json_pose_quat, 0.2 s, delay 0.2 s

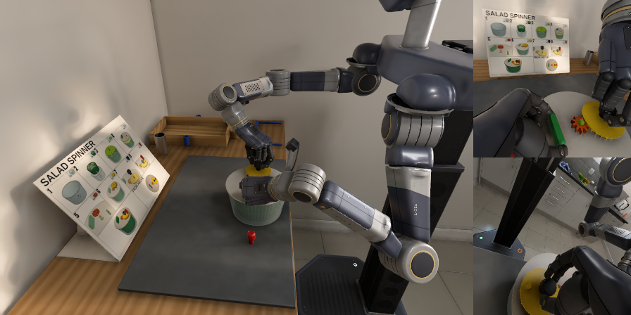R 436 79 168, -1 0 -100, -94 33 0, 25, tips 15 25 124, 24 65 126, 6 65 126, -10 40 66, -21 39 60. L 436 188 139, 1 -68 -73, -100 -1 0, 33, tips 15 -14 124, 15 -79 125, 6 -45 63, -10 -42 56, -22 -41 51. Base. Camera 408 833 637, 11 -85 -51, -99 -12 -2
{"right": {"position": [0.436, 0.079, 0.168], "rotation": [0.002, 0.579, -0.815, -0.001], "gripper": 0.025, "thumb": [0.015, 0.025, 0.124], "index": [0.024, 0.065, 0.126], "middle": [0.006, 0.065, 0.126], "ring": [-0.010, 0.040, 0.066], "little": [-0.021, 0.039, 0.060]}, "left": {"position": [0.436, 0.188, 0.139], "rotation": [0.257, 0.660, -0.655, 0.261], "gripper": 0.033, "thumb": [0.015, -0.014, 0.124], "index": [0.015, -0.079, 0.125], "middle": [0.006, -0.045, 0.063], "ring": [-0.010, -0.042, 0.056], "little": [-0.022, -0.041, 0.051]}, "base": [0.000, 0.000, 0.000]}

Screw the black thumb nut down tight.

{"right": {"position": [0.437, 0.080, 0.167], "rotation": [0.002, 0.355, -0.935, 0.001], "gripper": 0.007, "thumb": [0.018, 0.050, 0.116], "index": [0.022, 0.053, 0.122], "middle": [0.005, 0.054, 0.120], "ring": [-0.010, 0.040, 0.062], "little": [-0.020, 0.040, 0.055]}, "left": {"position": [0.436, 0.188, 0.138], "gripper": 0.018, "thumb": [0.016, -0.035, 0.120], "index": [0.017, -0.058, 0.122], "ring": [-0.010, -0.042, 0.057], "little": [-0.021, -0.041, 0.051]}}
